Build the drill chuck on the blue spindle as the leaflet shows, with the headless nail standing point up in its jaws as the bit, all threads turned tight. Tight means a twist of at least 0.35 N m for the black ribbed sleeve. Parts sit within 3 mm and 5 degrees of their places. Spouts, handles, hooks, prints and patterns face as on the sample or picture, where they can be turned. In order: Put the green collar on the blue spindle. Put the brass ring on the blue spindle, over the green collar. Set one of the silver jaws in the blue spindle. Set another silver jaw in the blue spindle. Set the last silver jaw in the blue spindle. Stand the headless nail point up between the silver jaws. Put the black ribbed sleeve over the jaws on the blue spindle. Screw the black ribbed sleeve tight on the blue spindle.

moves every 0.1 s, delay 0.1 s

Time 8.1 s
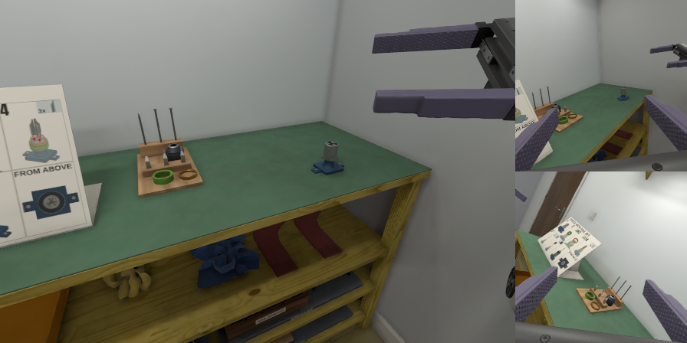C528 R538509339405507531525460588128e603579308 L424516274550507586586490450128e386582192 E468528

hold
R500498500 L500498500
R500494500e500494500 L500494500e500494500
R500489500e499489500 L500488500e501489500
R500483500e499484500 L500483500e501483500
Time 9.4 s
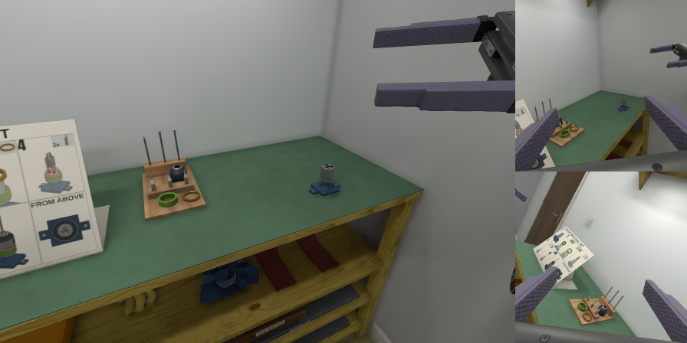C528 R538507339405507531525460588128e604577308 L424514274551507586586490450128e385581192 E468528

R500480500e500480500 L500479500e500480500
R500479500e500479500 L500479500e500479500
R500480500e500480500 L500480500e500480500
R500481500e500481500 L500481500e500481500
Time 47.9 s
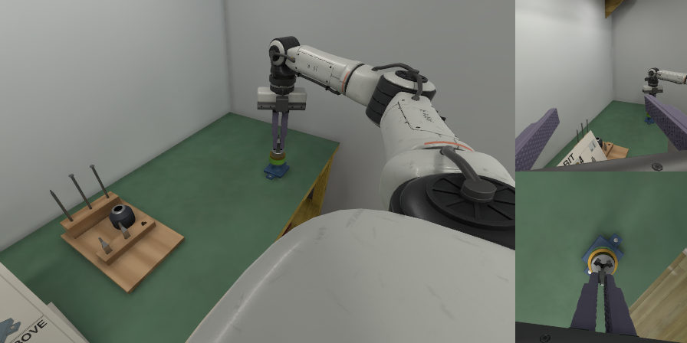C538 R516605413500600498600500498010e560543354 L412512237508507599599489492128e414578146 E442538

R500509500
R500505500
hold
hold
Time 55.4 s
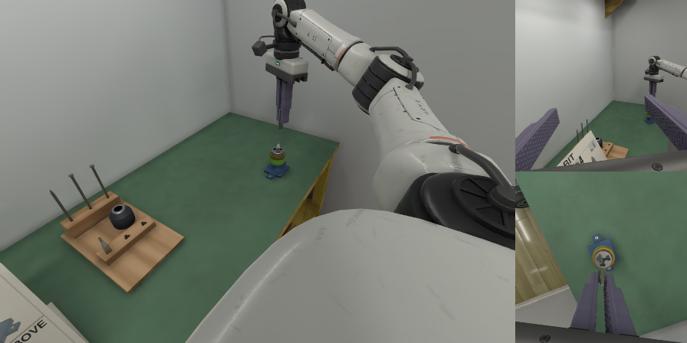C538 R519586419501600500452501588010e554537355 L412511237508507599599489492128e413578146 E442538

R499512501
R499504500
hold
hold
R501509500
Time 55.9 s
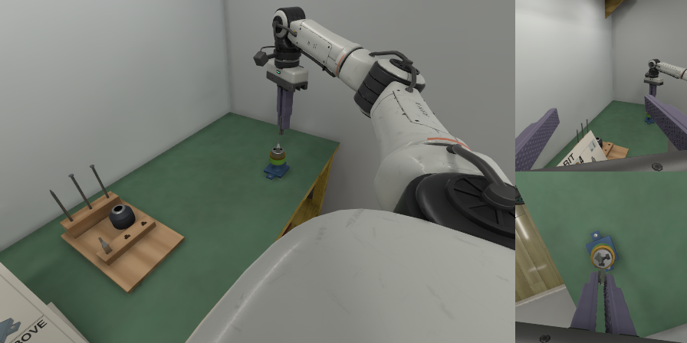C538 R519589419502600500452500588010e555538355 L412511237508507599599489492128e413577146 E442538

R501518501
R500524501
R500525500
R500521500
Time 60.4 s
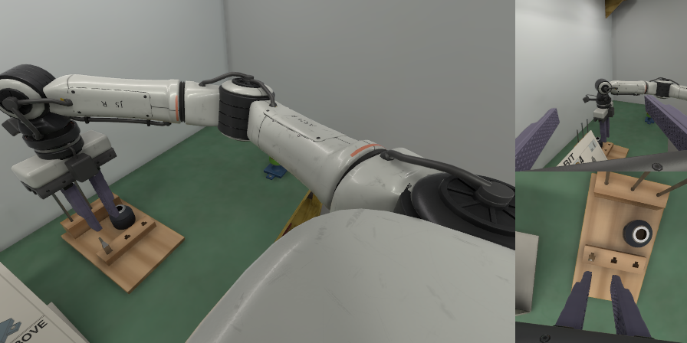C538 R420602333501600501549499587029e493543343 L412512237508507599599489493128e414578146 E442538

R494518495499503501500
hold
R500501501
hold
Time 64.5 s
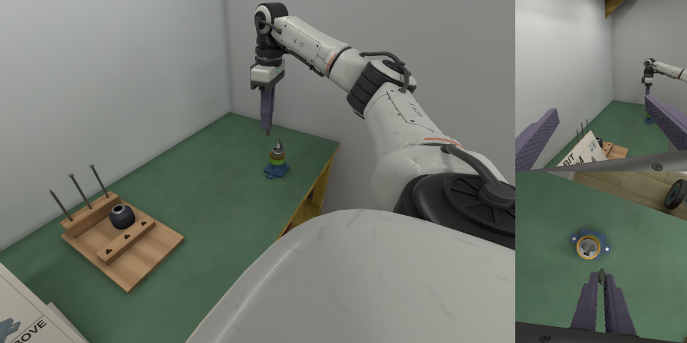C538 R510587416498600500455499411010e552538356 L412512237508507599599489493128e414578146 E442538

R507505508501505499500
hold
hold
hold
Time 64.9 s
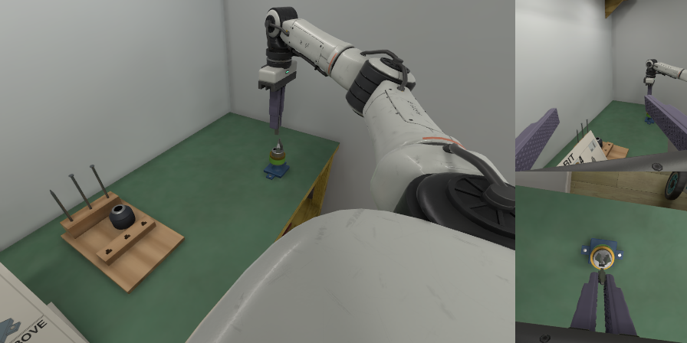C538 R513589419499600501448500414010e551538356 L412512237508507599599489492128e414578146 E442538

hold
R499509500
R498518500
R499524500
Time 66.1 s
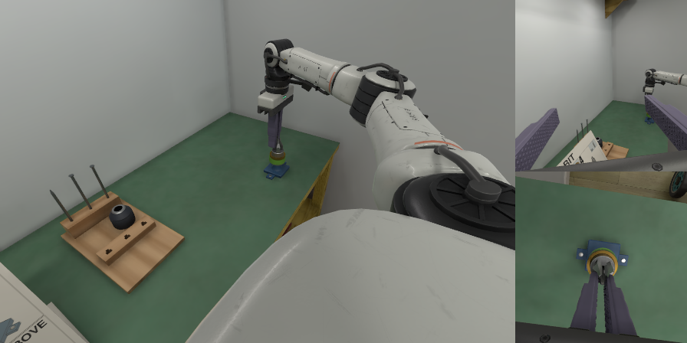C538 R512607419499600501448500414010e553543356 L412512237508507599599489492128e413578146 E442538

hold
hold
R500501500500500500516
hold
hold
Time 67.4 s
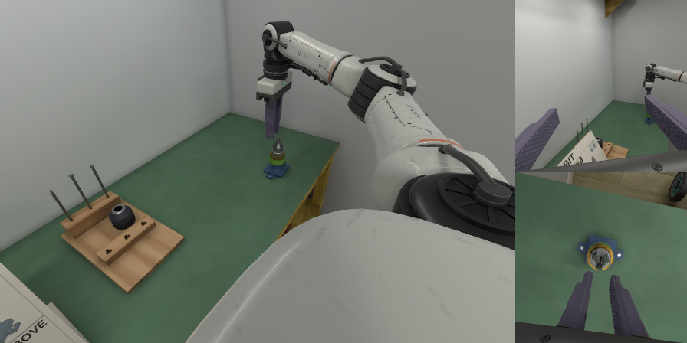C538 R507592417497600502461500408026e552540356 L412511237508507599599489492128e413578146 E442538

R447480472505465504500
R444485470506462504500
R442489470507459504500
R442492470508458504500
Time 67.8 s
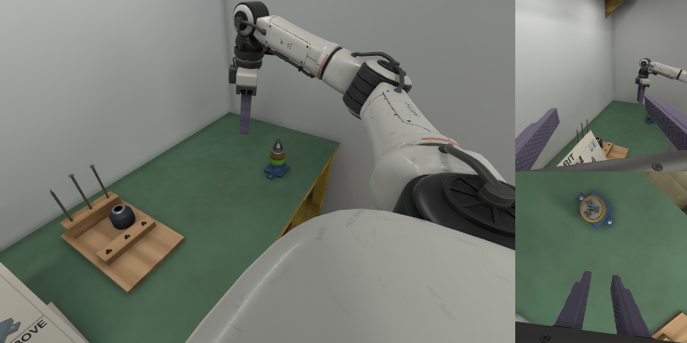C538 R484584404489599506515508401030e548539357 L412512237508507599599489492128e413578146 E442538

R442493470509457504500
R442494470511456503500e479496501
R442496470513456503500e476497502
R442496470514456502500
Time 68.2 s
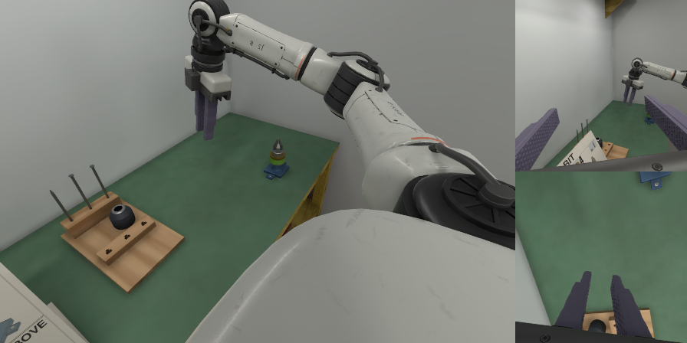C538 R459581391479597511572523434030e538539357 L412512237508507599599489493128e414577146 E442538

R442498471515456502500
R442498471516456501500
R442499470517457500500
R441500470518459500500
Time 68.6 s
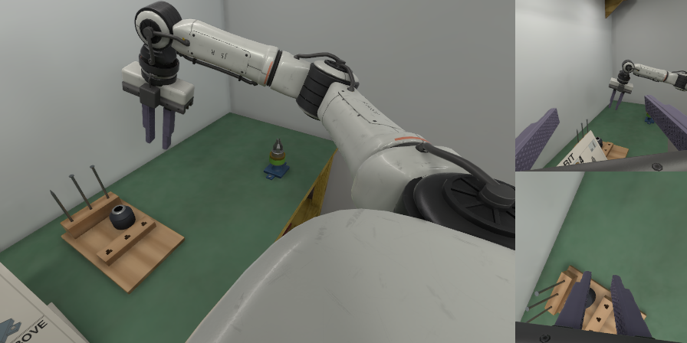C538 R433580377468594516595532499030e523539356 L412512237508507599599489493128e414578146 E442538

R442501470519460500500
R443502470519462500500
R443504470519465499500
R444507471519468499500
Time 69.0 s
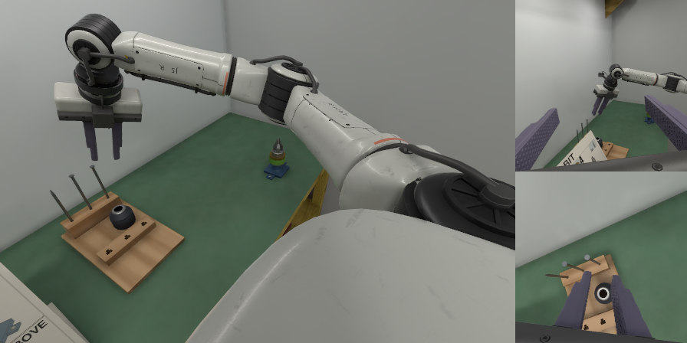C538 R407581364459589520576522561030e506539351 L412512237508507599599489493128e414578146 E442538

R447509473517471499500
R459512479514478499500
R473514487510485499500
R486511493506492500500
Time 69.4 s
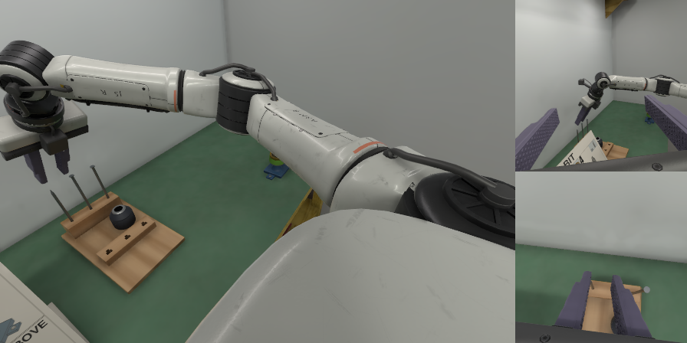C538 R387586352452585523547502588030e492540343 L412512237508507599599489493128e414578146 E442538

R495506498502497501500
hold
R501500501
hold
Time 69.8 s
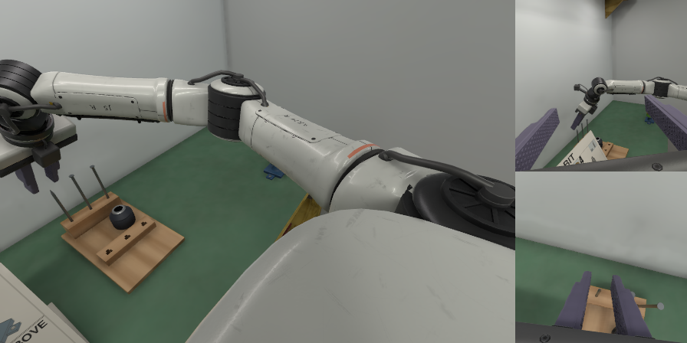C538 R385588351451584523543500591030e492541343 L412512237508507599599489492128e414578146 E442538

R500504500
R500512501e502503501
R500520501e502505501
R500523501
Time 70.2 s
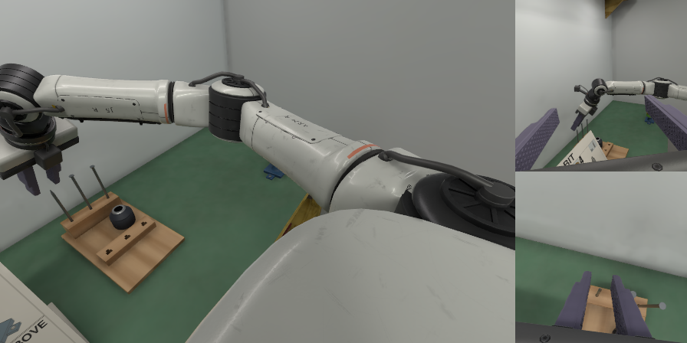C538 R385591352451584523543500590030e492542343 L412512237508507599599489492128e414578146 E442538

R500523500
R501521500
R500518500
R500514500
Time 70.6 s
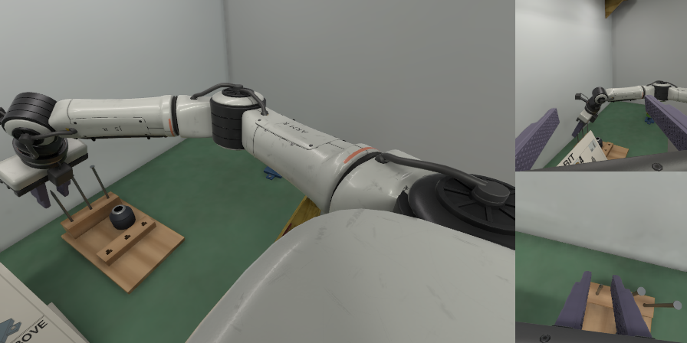C538 R385601352451584523543500590030e493547343 L412512237508507599599489492128e414578146 E442538

R500509499500500500470
hold
hold
R500500500
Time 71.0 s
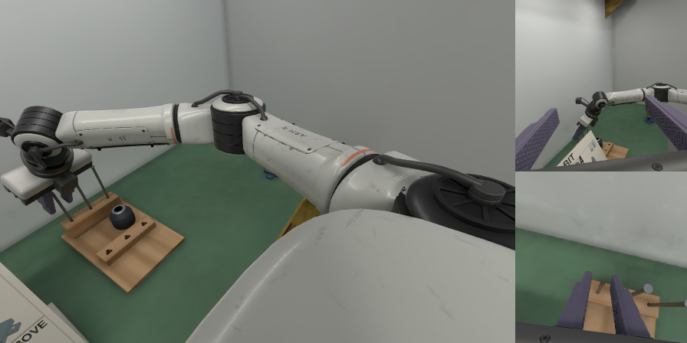C538 R385604352451584523543500590007e493548343 L412512237508507599599489492128e414578146 E442538

hold
hold
R500495500
R500485500
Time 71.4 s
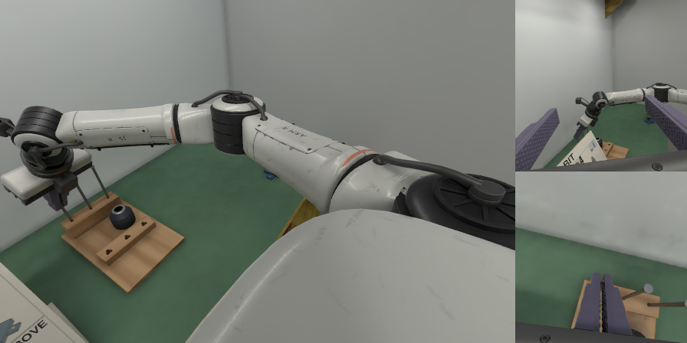C538 R385604351451584523543500590004e493548343 L412512237508507599599489492128e414578146 E442538

R500475500
R500470500
R508467504500502499500
R520465511499504499500
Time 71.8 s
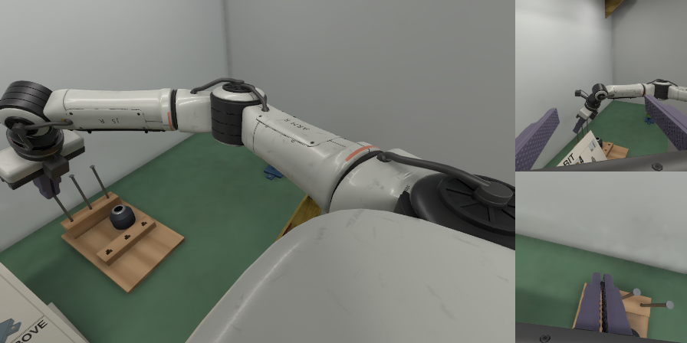C538 R386591352452584524544500590004e493542344 L412512237508507599599489492128e414578146 E442538

R534468518499506499500
R546475523499507499500
R551480527499508499500
R554484528499509498500
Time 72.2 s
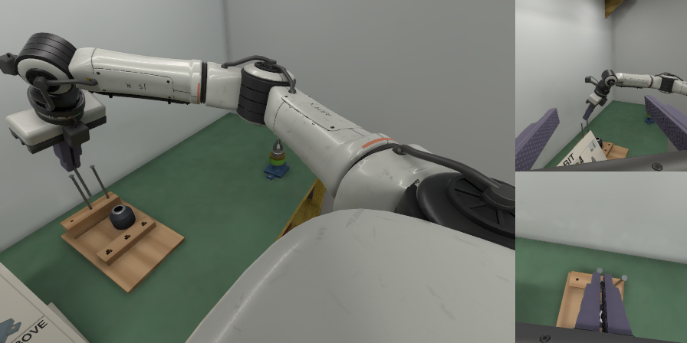C538 R404579362455585528553500585004e508537351 L412512237508507599599489492128e414578146 E442538

R555489528499509498500
R555491529499510498500
R555492529499510499500
R556493529499510499500
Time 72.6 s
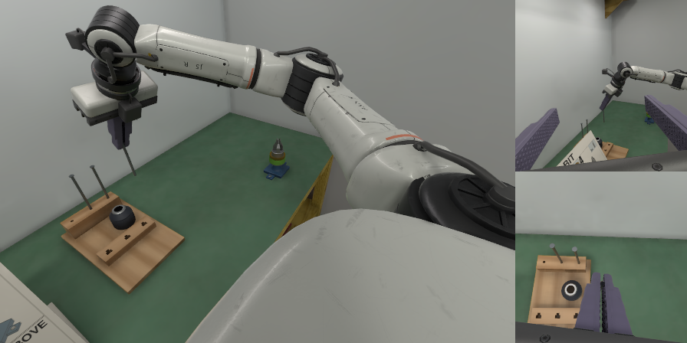C538 R428574375460586533565500576004e527537357 L412512237508507599599489492128e414578146 E442538

R556494529500511499500
R555495529500511499500
R555496529500510499500
R556497529500510499500
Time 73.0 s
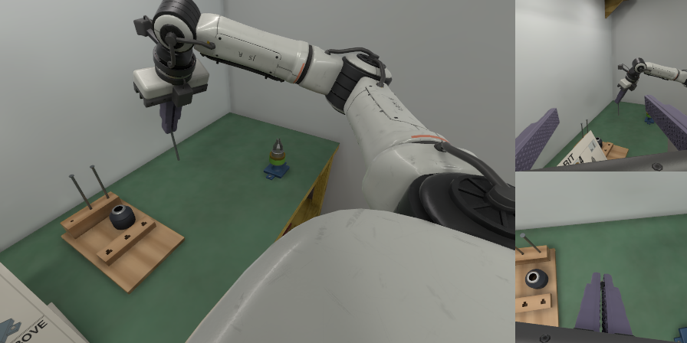C538 R453572388467586539576500565004e547537357 L412512237508507599599489492128e414578146 E442538

R555497528500510499500
R555498528501510500500
R555498528501510500500
R555499529501510500500
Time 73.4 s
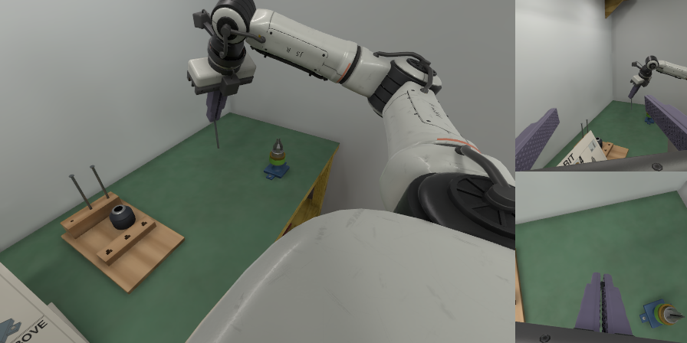C538 R477571400473586544585500553004e564538352 L412512237508507599599489492128e414578146 E442538

R555500529501509500500
R555501529501509500500
R554502527501508500500
R551503526501507501500e525503485
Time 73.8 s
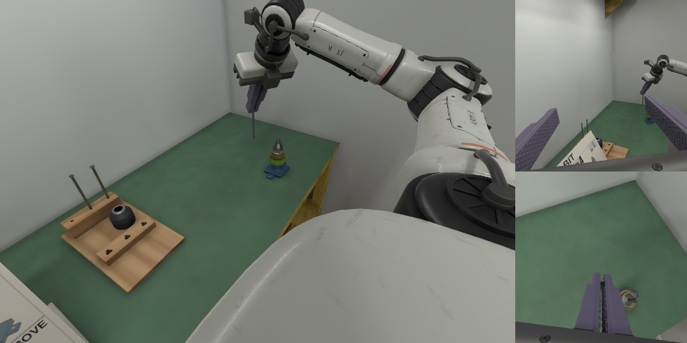C538 R501571413478585548591500541004e578539346 L412512237508507599599489492128e414578146 E442538

R541505521501506501500e519504488
R527507514501504500500e512503492
R514506508e507501496
R505503503e503500498
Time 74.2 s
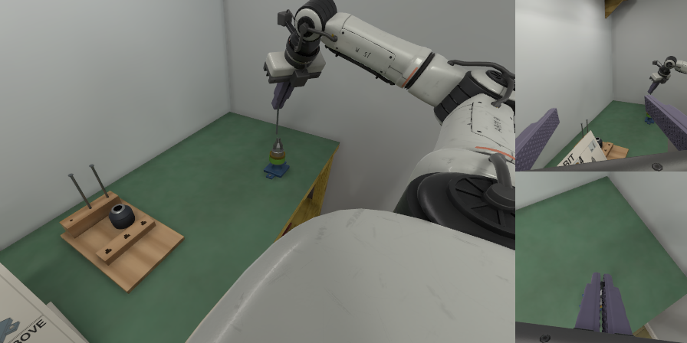C538 R514573420481584550593500536004e584539342 L412511237508507599599489492128e413577146 E442538

R501501500e501500500
Re500500500
hold
R500502499
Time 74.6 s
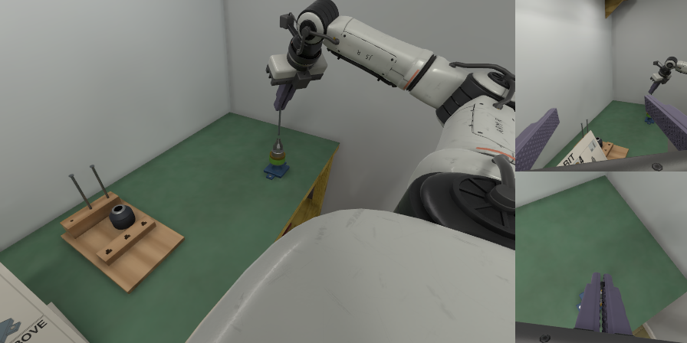C538 R515574420481584550593500536004e584539342 L412512237508507599599489492128e414578146 E442538

R500505498
R500507498
R500508499
R500511500501500500500
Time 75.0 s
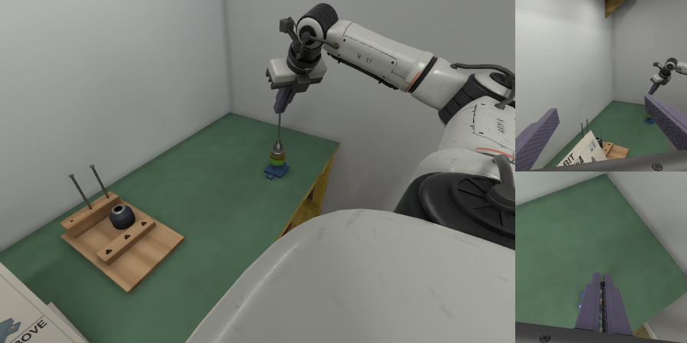C538 R515577419481584550593500536004e585540341 L412512237508507599599489492128e414578146 E442538

R500514500
R501517500
R500518500
R500519500
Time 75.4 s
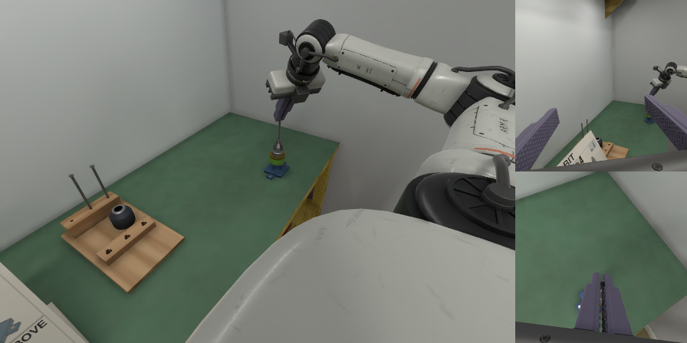C538 R515584419481584551593500536004e587539340 L412512237508507599599489492128e414578146 E442538

R500519500
R500518500
R500515500
R500509500
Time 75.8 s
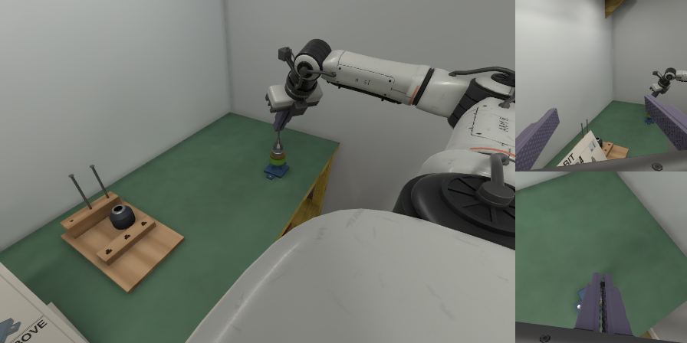C538 R515592420481584551593500536004e587539339 L412512237508507599599489492128e414578146 E442538

R500503500
hold
hold
R500501500500500500526
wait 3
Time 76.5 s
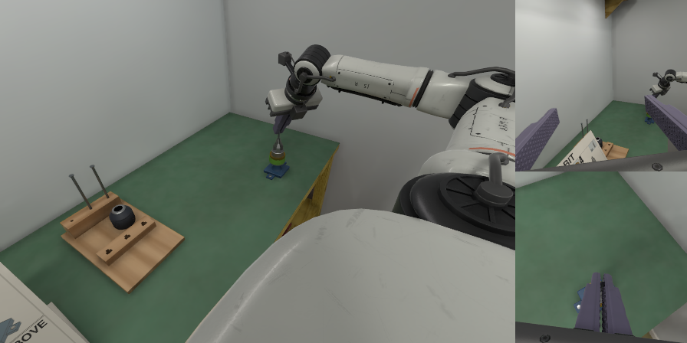C538 R515593420481584551593500536012e587539339 L412512237508507599599489492128e414578146 E442538

R500500500
hold
R500494500
R500484500e499503502
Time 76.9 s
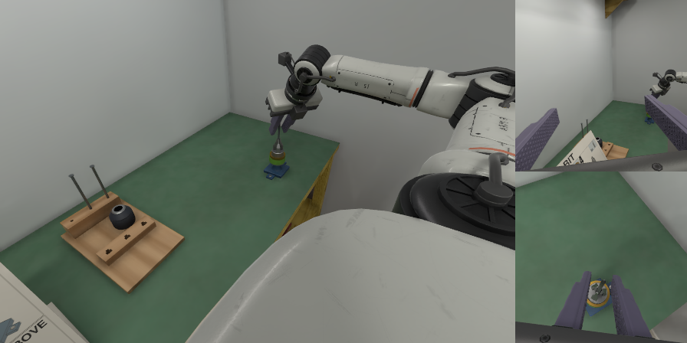C538 R515592419481584551593500536030e587539339 L412512237508507599599489492128e414578146 E442538

R500475500e498503502
R500470500e496501504
R495471497499499499500e493500506
R486473492499497498500
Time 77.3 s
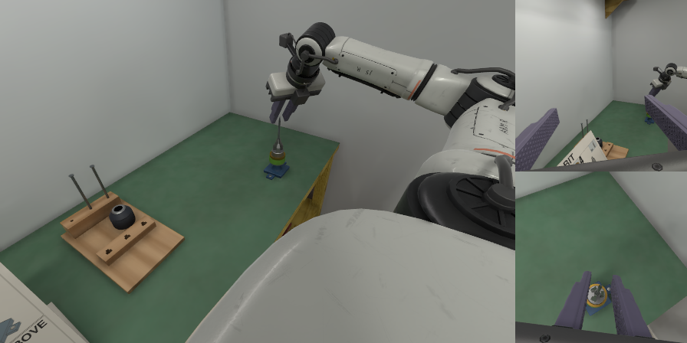C538 R514580419481584551593499536030e585540340 L412512237508507599599489492128e413578146 E442538

R473480485498494495534
R458488476497490492500
R449494471497486490500
R446498469496485490500
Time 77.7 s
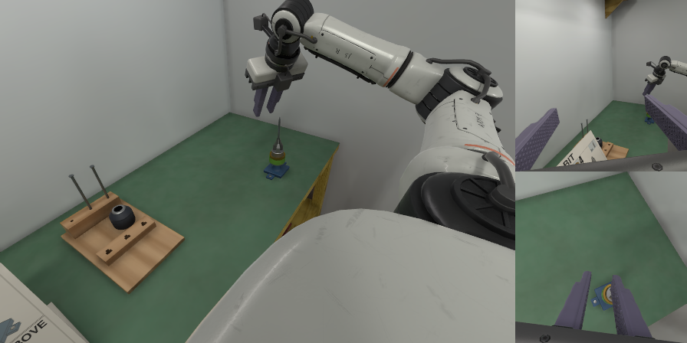C538 R498574409483588545586491550036e573539348 L412512237508507599599489493128e414578146 E442538

R446501468495484490500
R446504468495483489500
R447505468495482490500e450493513
R447506468495481491500e451492509
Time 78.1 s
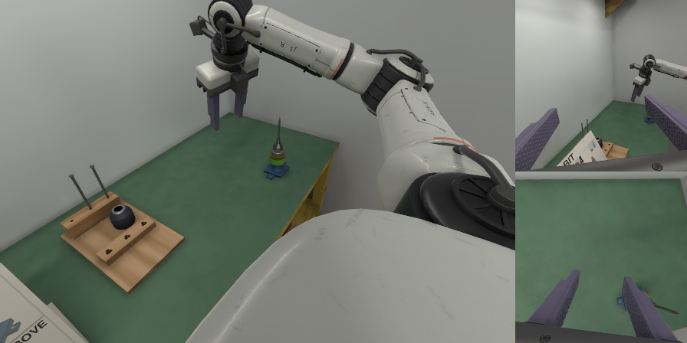C538 R474575395487593534568483571064e552536356 L412512237508507599599489493128e414578146 E442538

R447507469494480491500e449493505
R447510468494480491500
R447511469494480492500
R448514469494479493500
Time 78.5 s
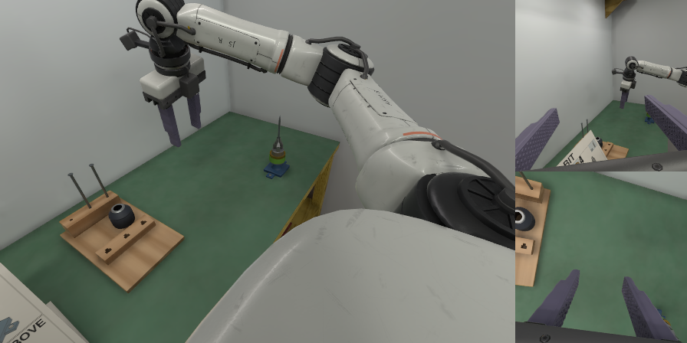C538 R451578381492597523541483589064e528533356 L412511237508507599599489493128e413577145 E442538

R449518469493480494500
R449521470493481495500
R451525470494481495500
R453530472494482496500
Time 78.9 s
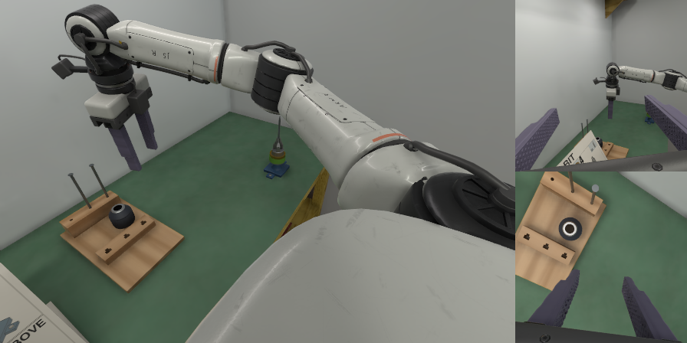C538 R429587367497599510511490599064e504535349 L412511237508507599599489493128e413577145 E442538

R459536476494483497500
R468542481495485498500
R479539488496488499500
R490530495497492500500
